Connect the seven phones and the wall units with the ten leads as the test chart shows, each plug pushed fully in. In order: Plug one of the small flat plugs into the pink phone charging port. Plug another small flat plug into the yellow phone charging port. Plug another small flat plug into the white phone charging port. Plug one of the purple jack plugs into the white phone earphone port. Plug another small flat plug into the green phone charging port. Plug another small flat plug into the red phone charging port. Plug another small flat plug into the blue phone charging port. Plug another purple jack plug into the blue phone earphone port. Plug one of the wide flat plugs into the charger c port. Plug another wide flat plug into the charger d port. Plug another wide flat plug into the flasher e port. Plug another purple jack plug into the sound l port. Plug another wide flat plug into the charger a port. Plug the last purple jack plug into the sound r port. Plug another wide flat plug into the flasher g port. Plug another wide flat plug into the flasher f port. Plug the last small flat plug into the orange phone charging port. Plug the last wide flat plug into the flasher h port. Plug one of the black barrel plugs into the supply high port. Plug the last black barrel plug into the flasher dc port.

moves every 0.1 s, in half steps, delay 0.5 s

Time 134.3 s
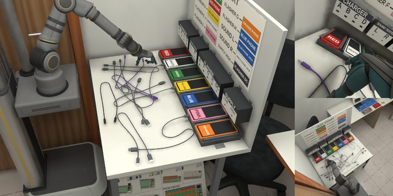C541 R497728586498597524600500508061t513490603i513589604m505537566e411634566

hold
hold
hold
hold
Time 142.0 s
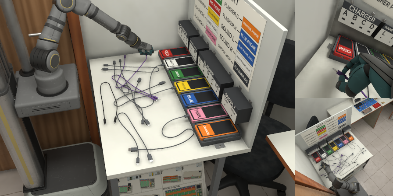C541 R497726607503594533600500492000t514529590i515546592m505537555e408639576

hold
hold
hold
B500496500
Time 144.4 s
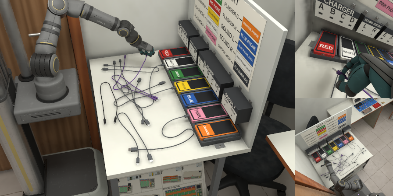C541 R497721592499594533594512468000t515530590i516546592m505537556e400645575

R510508467511550521500
R514510468513550520500e538524503
R520512470517548519500e543522499
R523514473517548519500
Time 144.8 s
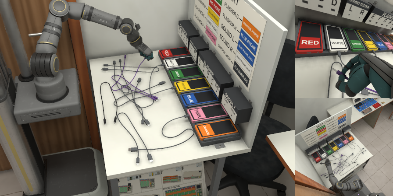C541 R496722587496593537577526442000t515530590i516546592m505537556e401650579

R527516477518548516500
R533520481520548515500
R542524486521546513500
R548530490519542509500t501504498i501496497m500500499
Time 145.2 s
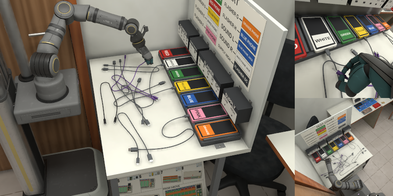C541 R498724581498589545553539425000t515530590i516546592m505537556e407654580

R551532498513528505500t501505498i501495497m500500498
R548530501i501494497
R534520503503504501500t501506498
Rt501507497i501493496m500500499
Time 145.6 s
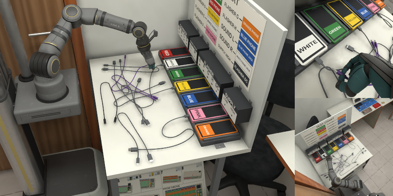C541 R503726579503584554529551419000t515530590i516546592m505537556e414657578

Rt500505498i500494497
Rt500503499i500496498
Rt500502499i500497498m500500501
hold
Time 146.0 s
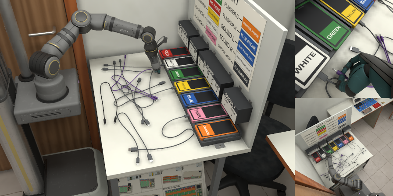C541 R512732579509581559514557419000t515530590i516546592m505537554e424662575

Rt501503499
Rm500500501
R501496497
hold
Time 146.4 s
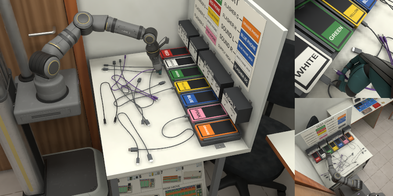C541 R513732579509580559514558419000t515530590i516546592m505537553e426664574

hold
hold
hold
hold
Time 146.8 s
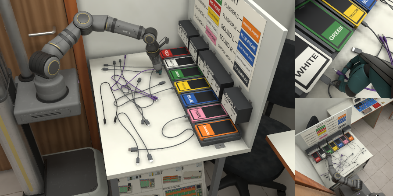C541 R513732579509580559514558419000t515529590i516546592m505537554e426664574

hold
hold
hold
R504500500500502500500t501504498m500500501
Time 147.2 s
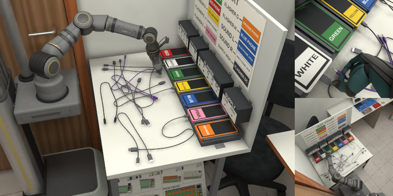C541 R513732579509580559514558419000t515529591i516546592m505537555e426664574

R509500501t501505498i501495497m500500499
R512500502
R512500502t500505498
R509500501m500500499
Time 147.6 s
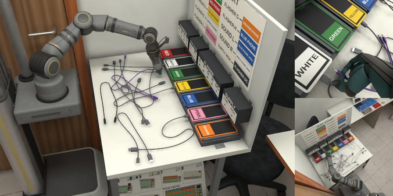C541 R513732579509580559514558419000t515529591i516546592m505537555e426664574

R509500501
Rt501505498
R504498500
hold
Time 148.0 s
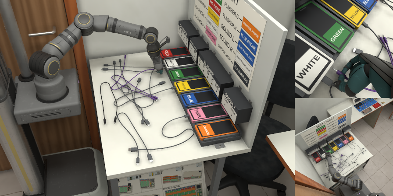C541 R514732579509580559513557419000t516530590i516546592m505537554e427665574

hold
hold
R504500498
hold
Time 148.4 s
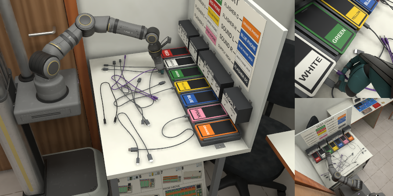C541 R516732579509580559513557419000t515530590i516546592m505537553e428665573

hold
R502500499
Rt501506497i501493496
Rt501508497i501492496
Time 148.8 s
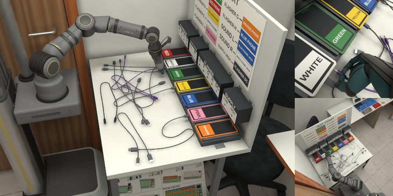C541 R516732580509580559513557419000t515530590i516546592m505537553e428666573

Rt502509496i502491495
Rt502510495i502491494m500501499
Rt502508496i502492495
Rt502513493i503488492
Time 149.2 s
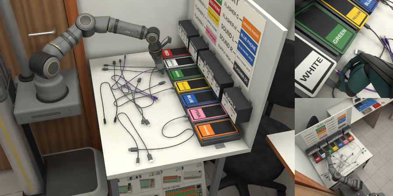C541 R516732580509580559513557419000t515530590i516546592m505537553e428666573

R499500498t503516491i503485489
Rt502517489i502483487
R503500497t502514492i503487491
R507500497
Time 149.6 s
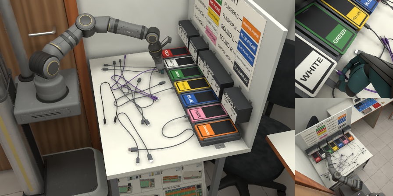C541 R516732580509580559513557419000t515530590i516545592m505538553e428666573

R510500498t502513493
R511500500t503514492
R512500502t503516491i503485489
R509500501t504518490i504484488
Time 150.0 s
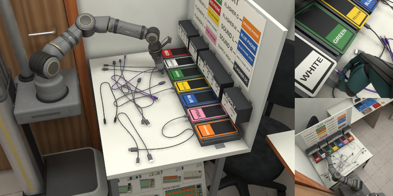C541 R516732580509580559513557419000t515530590i516545591m505538552e428666573

R511500500
R512500502
R513500501
R513500501
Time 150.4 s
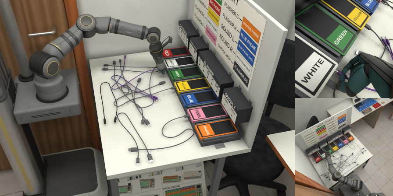C541 R517732580509580559513557419000t514530590i516545592m505538552e429666572

hold
hold
hold
hold
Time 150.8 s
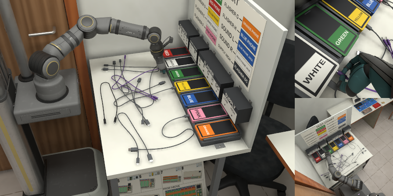C541 R518732580509580559513557419000t514531590i516545592m505538552e430667572

hold
R504500498t503509495i502491494
R502500499t501500500i500499500
Rt500499500i500501500
